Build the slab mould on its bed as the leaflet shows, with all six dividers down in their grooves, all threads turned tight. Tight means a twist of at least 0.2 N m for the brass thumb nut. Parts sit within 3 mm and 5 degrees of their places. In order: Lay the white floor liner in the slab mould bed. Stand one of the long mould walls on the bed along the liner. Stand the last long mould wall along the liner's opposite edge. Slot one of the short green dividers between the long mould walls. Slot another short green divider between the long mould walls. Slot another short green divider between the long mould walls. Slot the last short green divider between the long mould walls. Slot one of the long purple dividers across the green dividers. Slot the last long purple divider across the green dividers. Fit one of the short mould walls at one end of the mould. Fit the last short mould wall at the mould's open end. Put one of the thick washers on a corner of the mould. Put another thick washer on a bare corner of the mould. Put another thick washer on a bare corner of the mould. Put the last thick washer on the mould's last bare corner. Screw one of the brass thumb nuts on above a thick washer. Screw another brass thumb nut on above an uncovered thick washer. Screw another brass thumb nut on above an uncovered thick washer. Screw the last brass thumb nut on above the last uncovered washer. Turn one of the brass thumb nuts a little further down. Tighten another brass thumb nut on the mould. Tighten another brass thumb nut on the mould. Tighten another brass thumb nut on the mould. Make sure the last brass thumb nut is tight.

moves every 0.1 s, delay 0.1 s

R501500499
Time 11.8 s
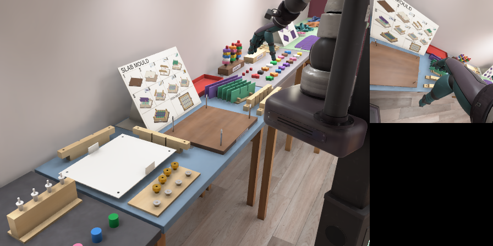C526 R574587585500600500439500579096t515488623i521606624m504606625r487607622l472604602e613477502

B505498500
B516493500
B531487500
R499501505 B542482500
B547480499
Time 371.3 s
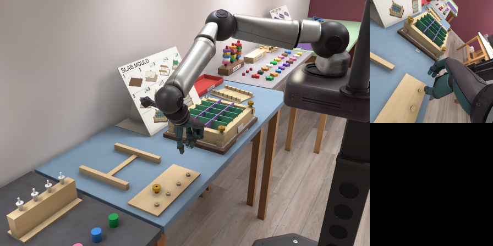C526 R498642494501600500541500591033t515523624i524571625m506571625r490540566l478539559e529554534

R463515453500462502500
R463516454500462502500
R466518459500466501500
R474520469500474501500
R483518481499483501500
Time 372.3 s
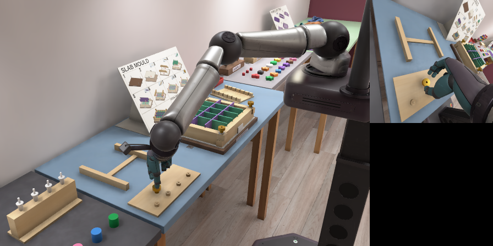C526 R479654470500600500476500597033t515523624i524571625m506571625r490540566l478539559e531563510

R502505500
R503511500499500501500
R503515500
R502514500
hold
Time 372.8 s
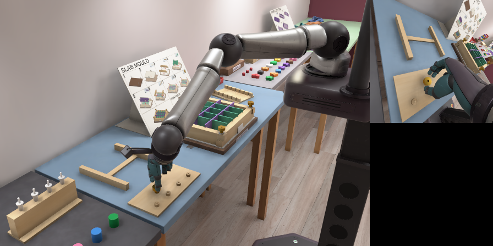C526 R480658470500600500476500597033t515523624i524571625m506571625r490540566l478539559e532565510

R502504501
R501500501
hold
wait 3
R502498501
hold
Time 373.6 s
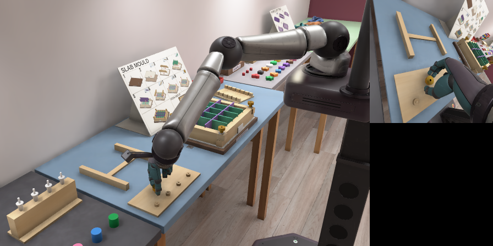C526 R480659470499600500476500597033t515523624i524571625m506571625r490540566l478539559e532566509

R502498501
hold
hold
Rt500505500i500490500m500495500
hold
Rt500505500i500496500m500495500
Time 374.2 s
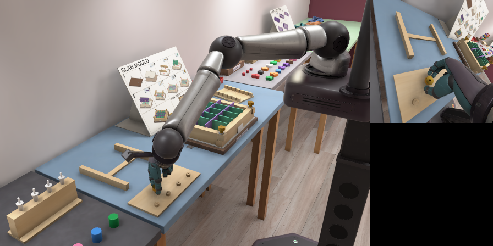C526 R480659470499600500476500597025t515526624i524564625m506567625r490540566l478539559e532566510

Rt500504500i500497500m500495500
Rt501504499m500498499
Rt501512497i499493498m500495498r500500497l501500498
Rt502519493i498490496m500492496
Rt502520493i498489496r500500497l501500497
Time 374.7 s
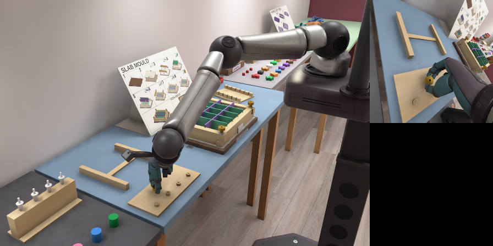C526 R480659470499600500476500597019t515530624i524563625m506564625r490540564l479540557e532566510

Rt502519494i498489497m499491497r500500497
Rr500500497l500500498
Rr500500497l500500498
Rt502517495m500492497r500500497l500500498
Rt502516495i498490497m500493497l500501498
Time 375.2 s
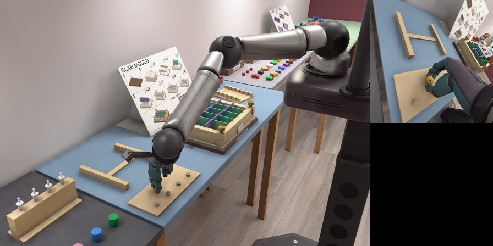C526 R480659470499600500476500597019t515529624i524562625m506563625r490540560l479540554e532566510

Rt502515496i499491497r500501497l500501498
R502496501t502514496l500501498
R502491501i499492497m500494497l500501498
R501480501m500494498r499501499
R501466501i498493498m500495498l500501499
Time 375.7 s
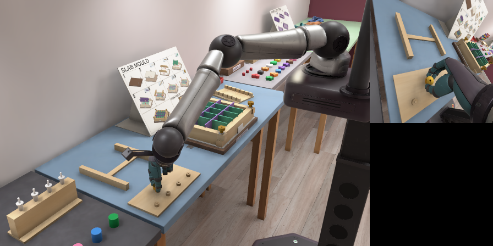C526 R480657470499600500476500597019t515529624i524562625m506563625r490541557l478541551e531564511

R503456508500495500500
R508453522500488500500i498492498m500494498r500501499
R513462540500481500500
R517475554500475500500
R520488561500471500500t502517495i499490497m500493497r500501499e508462572
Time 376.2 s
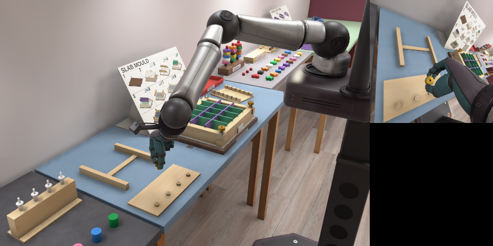C526 R483640482499600499457500590019t515529624i524562626m506564625r490542556l478542551e530545529

R521493563501469500500t502519494i498489496m500492496
R522495563500469499500
R522495563500469499500m500492497
R522495564500469499500
R522495564500468500500t503520493e540471564
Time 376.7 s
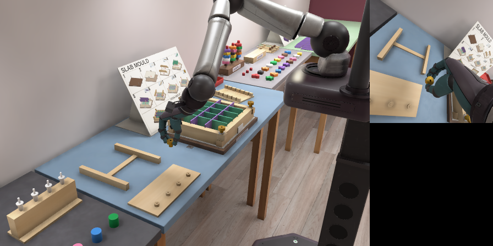C526 R491638510500600499420500560018t514529624i523562625m507563625r490543556l478542551e539530559

R522495563500468500500e546474562
R522495563500469500500e551476559
R522495563500469500500
R521495564500469500500t504519494i499489496m499491496
R521495564500469500500
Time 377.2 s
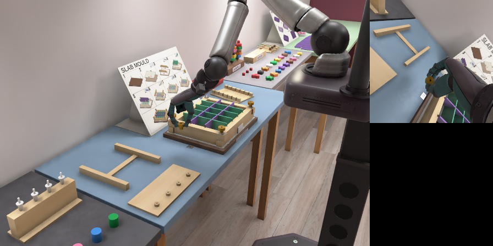C526 R500636541500600500401500511018t514530624i524562625m506564625r490543556l478542551e561518585

R521495564500469500500
R522495563500469500500t503518495m500492497
R521495564499468500500
R521495564499468500500
R521496564499469500500
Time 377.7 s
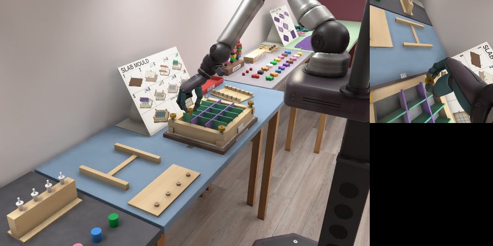C526 R507634566500600500405500467018t515529624i524561625m506563624r490543556l478542551e583512597

R521496563500469500500e525507515
R521496563500469500500e518510514
R521495563500469500500e512515514
R521495563500469499500e507520515
R521495562500468499500e502524515
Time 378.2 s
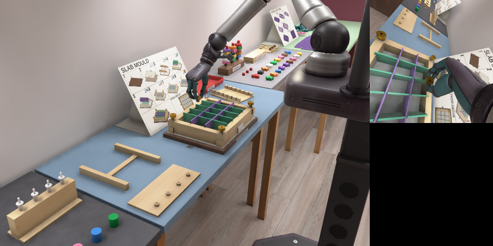C526 R517632598500600501435500424018t515529624i524561625m506563624r490543556l478542551e592517604

R521495562500468499500t503518495i498490497m499493498e497528514
R521497562500469500500e492533514
R520501562499469500500
R516508552500473499500t502517495m500493497
R512518537500481499500
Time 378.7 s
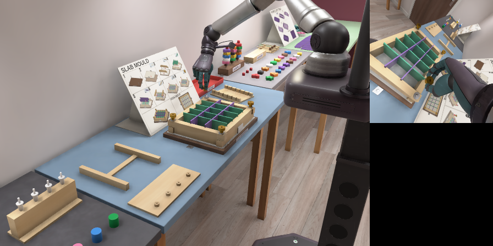C526 R524632623499600500472500404018t515530624i524562625m506563625r490543556l478542551e589532610

R506521520500489499500t502515495i498491497
R502514507m500494498
R500505501t502509498i498493498m500496499
hold
R500499499501500500500t502510497
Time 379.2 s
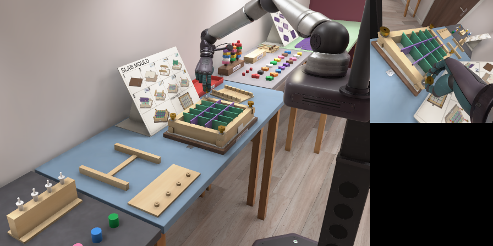C526 R526638628500600500482500402019t515528624i524562625m506563625r490543556l478542551e586540611

Rt502511497
R500502498
R499507497501499501500
R499512497
R499513498
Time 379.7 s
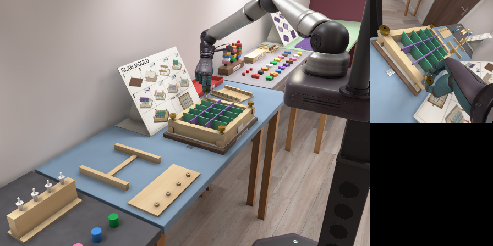C526 R525640628500600501483501402019t515529624i524562625m506563625r490543556l478542551e586541611

R500510498
hold
R500502499t501513497
Rt501515496i499492497m500495498
Rt501517495i499491497m500494498
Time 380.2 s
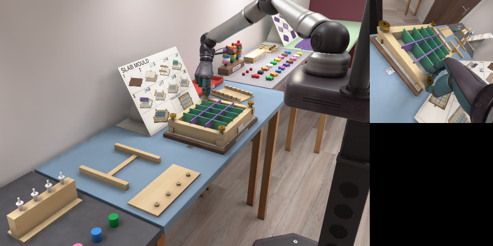C526 R525642628499600501482501402019t515529624i524562625m506563625r490543556l478542551e585542611

R500501499i498490497
Rt501518495
hold
R501502500500506500500
R501502500500518500500
R500501499500534501500t501516495
R500501499500550501500
R500501499500561501500
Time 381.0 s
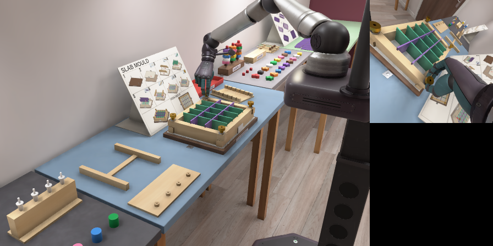C526 R525642628499600501458501409019t515529624i524562625m506563625r490543556l478542551e593537613

R500501500499566501500t502515496i499491497
R500501500499568501500
R500501500500568501500
R500501500500568501500
R501501500500568501500i498493498m499496498
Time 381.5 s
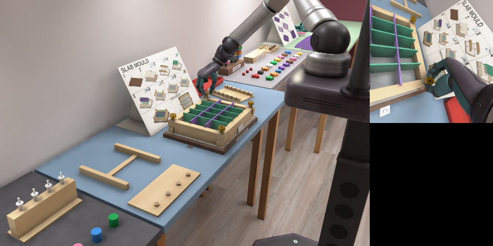C526 R525642628500600500401500486018t515528624i524560625m506562625r490543556l478542551e605524610

R501501500500569501500i498494498e497492496
R501501500500569500500e486498498
R502500500500568500500m500497499
R502501500500568500500
R502501500500568500500t503517495m500496499e458512495
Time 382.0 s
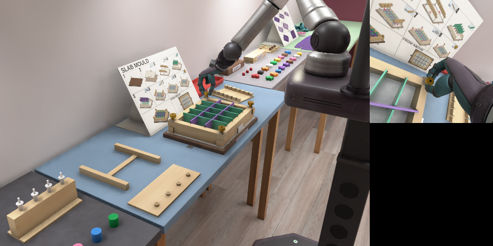C526 R525642628499600500437499578019t514528624i524560625m506563625r490543556l478542551e598522608

R502500500500568500500
R502500499500568499500
R502500499500568499500e459527496
R502501499499568499500
R502501499499568500500
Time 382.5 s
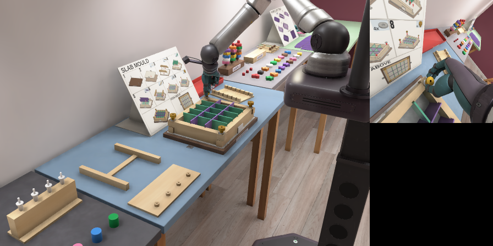C526 R525642628498600501544500590018t514529624i524560625m506563625r490543556l478542551e581531606

R502501498499568500500
R502501498499568500500
R502501498499568500500
R502500498499568500500
R501500498499568500500
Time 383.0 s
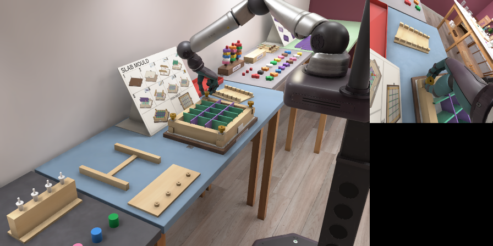C526 R525643628499600502600501508018t514529624i524561625m506563625r490543556l478542551e572546606

R501501498499568501500
R501501498499568501500i499492497m500494497
R501500499499568501500
R501500499499556501500
R500500499499534501500t503518495i498491497
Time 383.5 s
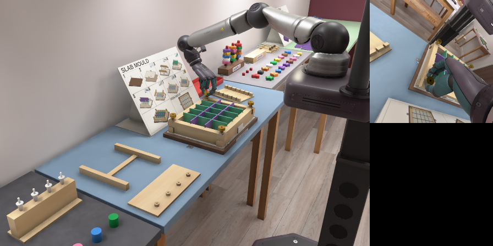C526 R525643628500600501560501420018t514529624i524561625m506563624r490543556l478542551e577556610

Rt503519494m500493498
R500500499t503516495i498492497m500494498
Rt503514496i498493498m500495499
Rt503516496i498492498m500494498
Rt501508498i499496499m500497499
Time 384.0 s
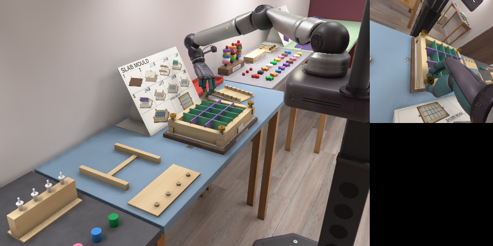C526 R525643628499600501550501413019t515529624i524562625m506564625r490543556l478542551e579557611

Rt499500500i500499500m500500499
R500499499t500498500i500502500m500502500
R500498499t500496500i500504500m500504500
R500498499500494500500t500495500i500507500m500506501r500499502l500499501
R501498499500483500500i500507500r500498506l501497503
R501499499500467500500t501498500i500505500r500499504l500499504
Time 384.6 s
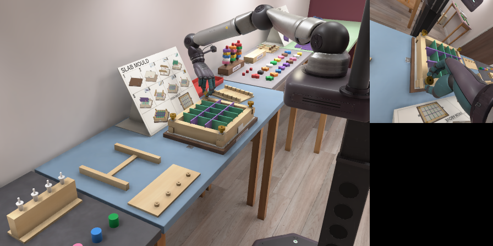C526 R525642628499600501554501416029t514524624i524567625m506569625r490542557l478541551e578557610

R501499499501451499500i500502500r500498504l500499503
R501499499501439499500r500499505l500499506
R501498499501434499500
R501498499501433499500r500500504
R501498499501432499500
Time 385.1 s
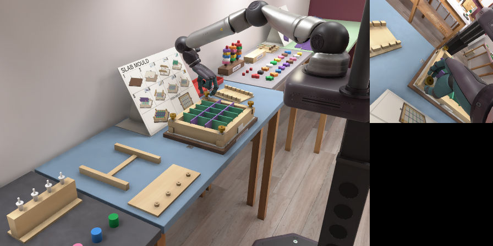C526 R525642628499600501598501480033t515523624i524571625m506571625r490540564l478539559e572548606

R500499499501432499500
R501499499501433499500
R501499499501433499500
R501499499501433500500
R501499499500433500500e531470503
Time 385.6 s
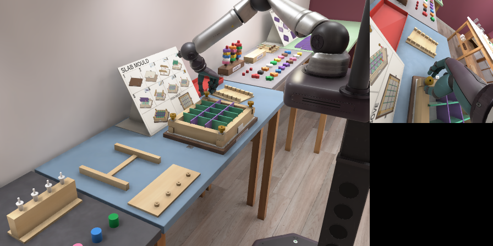C526 R525642628499600501558500581033t515523624i524571625m506571625r490540566l478539559e578533605

R501499499500433500500
R501499499501433500500
R501499499501433500500e542481505
R501499499501433500500
R501499499500433500500e544491506
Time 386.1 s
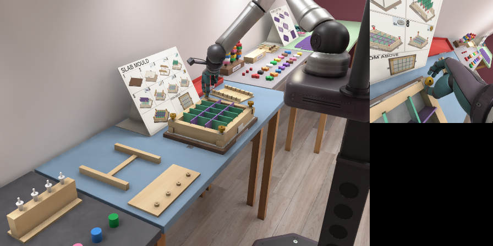C526 R525642628500600501469499595033t515523624i524571625m506571625r490540566l478539559e595522607

R502499500500433500500
R502499500500433501500
R502499501500433501500
R502500501500433500500
R502499501500433500500e494518508
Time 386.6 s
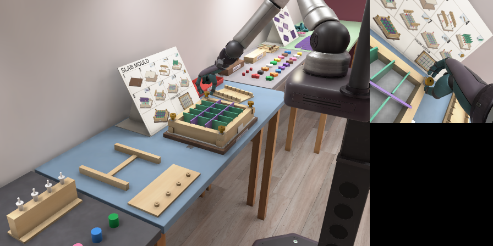C526 R525642628500600501402499522033t515523624i524571625m506571625r490540566l478539559e605522609

R502499502500433500500
R501499501500433500500
R501499501500433499500
R500499501500433499500
R500499501500433499500
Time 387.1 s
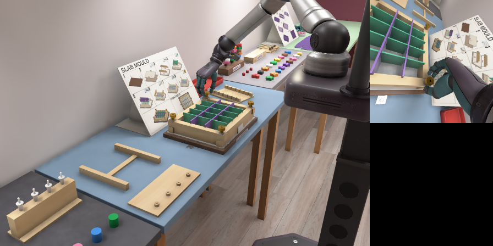C526 R525642628499600502440501420033t515523624i524571625m506571625r490540566l478539559e595534612

R500500501500433499500
R500499501500433499500
R499499500500446499500
R498498500500468499500
R499499500
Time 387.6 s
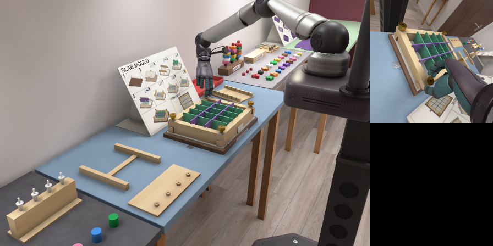C526 R525642628499600501524501403033t515523624i524571625m506571625r490540566l478539559e577546609

hold
hold
hold
R500499499
Rt500505500i500495500m500495500
hold
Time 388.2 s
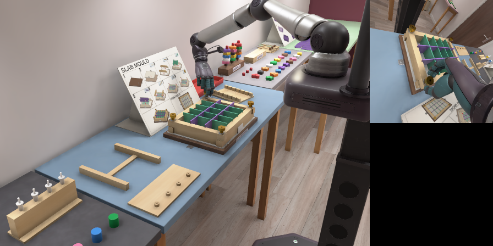C526 R525642628499600501526501403032t515523624i524570625m506571626r490540566l478539559e577547609

Ri500495500m500494500
Rt500504500i500495500m500494500
Rt500504500i500496500
Rt499500500i499500500m500499499
Rt501512496i499495498m500494497r500500499l501501499
Rt502523491i498490496m499489494r500500497l501501497
Rt503525491i498488496m499487495
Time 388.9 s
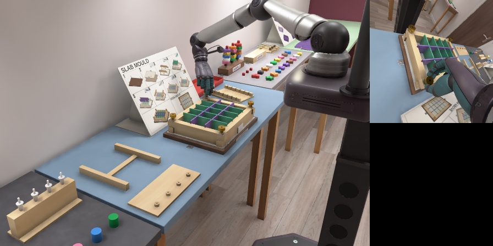C526 R525642628499600501526501403020t515529624i524564625m506564625r490540565l479539559e577547609

Ri498488496r500500497
R501499499500502500500t502517495i499491498m500491497r500500497l501500498
R501499499500511500500t501516495l501501498
R501499499500524500500t501515495i499492498m501492497r500500497l500500498
R501499499500542500500t501514496i498493498m500493497r500500497l500500498
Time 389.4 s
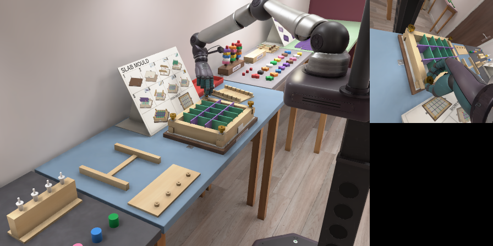C526 R525642628499600501519501402018t515530624i524563625m505563625r490540561l479540555e579546610

R501499499500555501500t501513496i498494498m500493497l500500498
R501499499499563501500t502515496i498493498r500501498l500501498
R500499499499566501500t502516495i499492497m500492497r500501498l500501498
R500499499499567501500t502518494i499491497m500491496e540464498
R500499499500568501500r499501499l500501499
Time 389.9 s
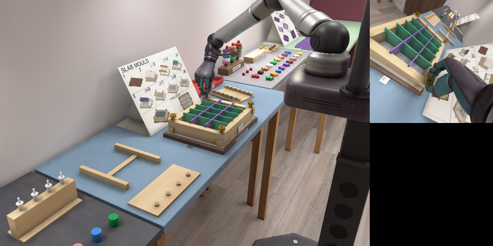C526 R525642628500600500430500429018t515530624i524563625m506562625r490541557l478541552e597533613

R500498499500567501500t502516495i498493498m500493497l500501499
R500498499500567501500t502518494i498492497m500492497r500501499
R500498499500566501500t502520494i498491497r500502499
R500499500500567501500
R500498500501566501500e496495497
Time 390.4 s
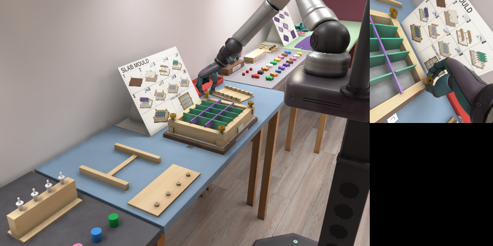C526 R525642628499600500403500524018t515529624i524563625m506562625r490543556l478542551e605521609

R500498500501566501500
R501498499500566500500
R500499499500566500500t503519494i498492498e461506495
R500499500500566500500
R500498500501566500500e456517495
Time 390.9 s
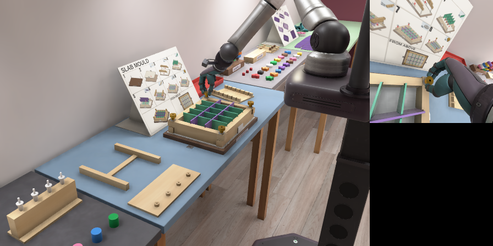C526 R525642628498600500460500592018t515530624i524563625m506562625r490543556l478542551e594523607

R500499500500567499500t502518494m500493497
R500499500500567499500t501517494
R500499500499567499500t501517495i499492497
R500499499500566500500t501517495e470534499
R500499499499566500500
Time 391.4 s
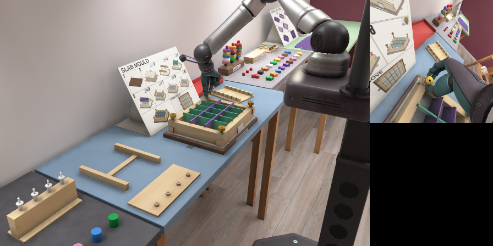C526 R525642628499600501557500582019t515529624i524563625m506562625r490543556l478542551e578534605

R501499500499566500500
R501499500499566500500
R501499499500566500500
R501499499500566500500t503518494
R501499500499566501500
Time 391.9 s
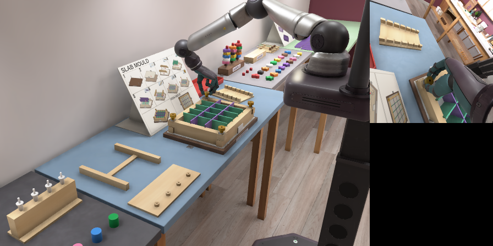C526 R525642628499600501600501494019t515529624i524563625m506562625r490543556l478542551e572549606

R501499500499566501500
R501498500499563501500
R501498500500544500500t502519494i498492498
R501498500500522500500
hold
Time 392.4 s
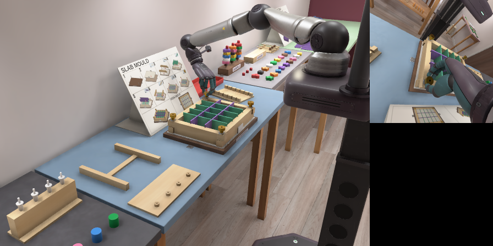C526 R525642628500600500558500419019t514529624i523563625m506563625r490543556l478542551e577557610

R501499499500501501500
hold
Rt503514496i499494498m500494498
Rt501505499i500498499m500498499
Rt500499500i500501500m500501500
Rt500497500i500503500m500503500
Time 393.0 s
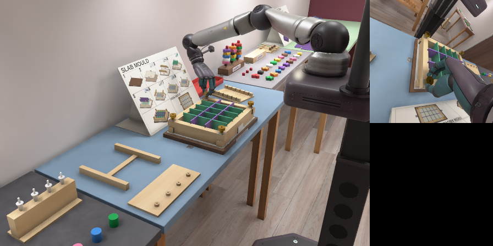C526 R525642628499600500557501418021t514528624i524564625m506564625r490543556l478542551e578557610

Rt500495500i500505500m500505500
Rt500495500i500506500m500507500r500498504l500498504
Rt501497500l500499503
Ri500502500m500503500r500498507l501498506
Rr500500504
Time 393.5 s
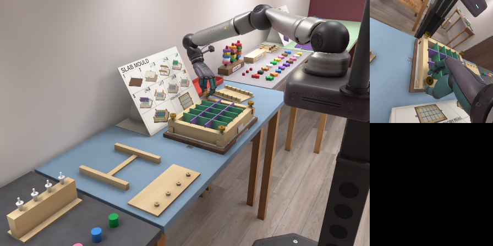C526 R525642628499600500557501418033t515523624i524570625m506571625r490541561l478540555e578556610

Rr500500504l500500503
R501500499500498500500r500500502l500500502
R501500499500489500500r500500502l500500502
R501500499501476500500r500500502l501499502
R500499499501458500500
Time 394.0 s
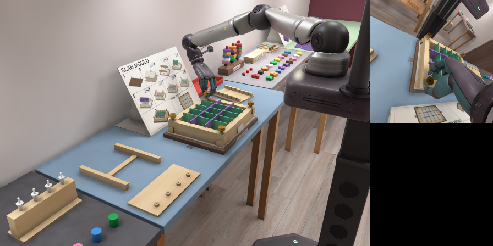C526 R525643628499600500567501426033t515523624i524570625m506571625r490541565l478539559e576556610

R500499499501445500500r500499501
R500498499501437499500
R500499499501434499500
R500498499501433499500
R501499500501433499500
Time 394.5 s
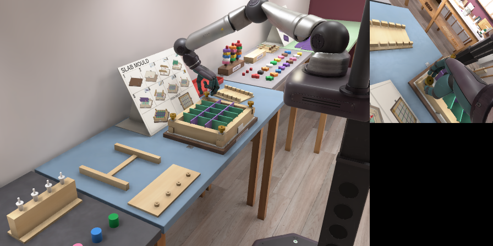C526 R525643628499600501600501509033t515523624i524570625m506571625r490540566l479539559e572546606

R501498500501434499500
R501499499501434499500
R501499499500434499500
R501499499500434500500
R501499499500434500500e533472503
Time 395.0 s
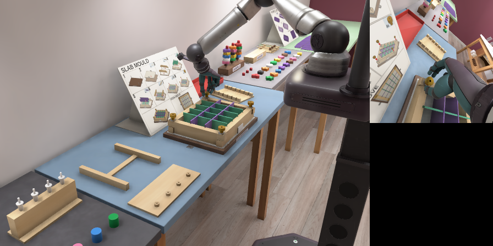C526 R525642628500600500535500594033t515523624i524570625m506571625r490540566l479539559e580531606

R501499498501434500500
R501499498501434500500e541480505
R501499499500434500500
R501499499500434500500
R502499500500434501500
